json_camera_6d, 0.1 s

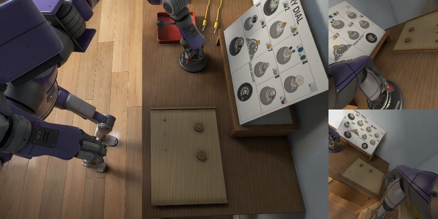R -201 86 537, -2 40 92, 100 5 0, 96, tips 15 -12 123, 21 106 124, 4 106 125, -13 107 122. L 105 -216 950, -2 40 91, -77 -58 24, 0, tips 21 -44 80, 18 -46 124, 6 -43 75, -10 -40 66. Base. Camera 1732, 2 -40 -92
{"right": {"position": [-0.201, 0.086, 0.537], "rotation": [0.048, -0.917, 0.396, 0.999, 0.052, 0.001], "gripper": 0.096, "thumb": [0.015, -0.012, 0.123], "index": [0.021, 0.106, 0.124], "middle": [0.004, 0.106, 0.125], "ring": [-0.013, 0.107, 0.122]}, "left": {"position": [0.105, -0.216, 0.950], "rotation": [-0.633, 0.704, -0.323, -0.774, -0.584, 0.244], "gripper": 0.000, "thumb": [0.021, -0.044, 0.080], "index": [0.018, -0.046, 0.124], "middle": [0.006, -0.043, 0.075], "ring": [-0.010, -0.040, 0.066]}, "base": [0.000, 0.000, 0.000]}

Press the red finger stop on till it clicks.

{"right": {"position": [-0.199, 0.085, 0.536], "rotation": [0.047, -0.917, 0.397, 0.999, 0.053, 0.002], "gripper": 0.096, "thumb": [0.015, -0.012, 0.123], "index": [0.021, 0.106, 0.124], "middle": [0.004, 0.106, 0.125], "ring": [-0.013, 0.107, 0.122]}, "left": {"position": [0.103, -0.222, 0.939], "rotation": [-0.632, 0.702, -0.327, -0.774, -0.589, 0.233], "gripper": 0.000, "thumb": [0.021, -0.044, 0.080], "index": [0.016, -0.056, 0.126], "middle": [0.006, -0.043, 0.075], "ring": [-0.010, -0.040, 0.066]}, "base": [0.000, 0.000, 0.000]}
